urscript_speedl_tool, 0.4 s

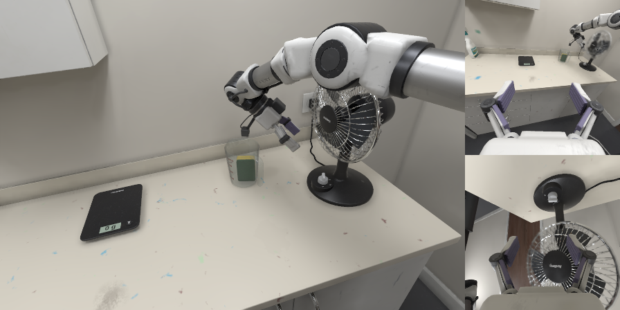R 156 349 606, 70 70 -17, 23 0 97, 85. L -283 224 -128, 0 16 99, 100 -9 1, 96. Camera 562, -4 54 84, 100 8 0

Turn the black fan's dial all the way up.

speedl(in_tool([-0.005, -0.040, -0.057, 0.00, 0.00, 0.00]), a=5) # right
rq_move(30) # right
speedl(in_tool([-0.001, -0.002, -0.002, 0.00, 0.00, 0.00]), a=5) # left
rq_move(0) # left
